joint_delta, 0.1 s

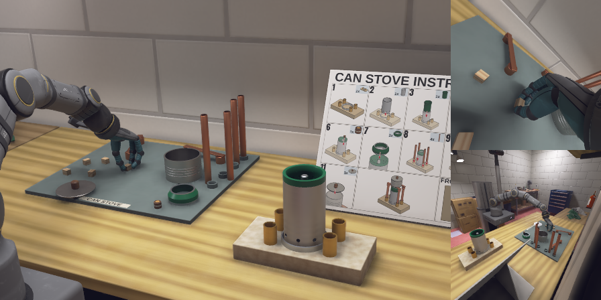R joints -30 62 -20 55 -13 38 54, 668 164 24, 0 1 -100, 93 -36 0, 12, tips 12 24 105, 18 49 106, 4 49 105. Torso joints 525. Base. Camera -420 -670 573, 83 43 -36, 44 -90 -5

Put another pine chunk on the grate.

R501486502500501512492488t501513496i499493498m500498500
